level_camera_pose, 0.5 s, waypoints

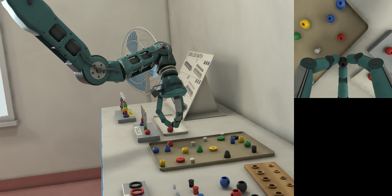R 65 307 1167, 0 100 0, -32 0 95, 16, tips 0 -17 152, 15 8 152, -13 8 152. Base. Camera 1163, -2 18 98, 100 9 0
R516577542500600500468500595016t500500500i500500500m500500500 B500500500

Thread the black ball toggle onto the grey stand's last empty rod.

R510567551500600500436500576001t500508497i490494495m510495495
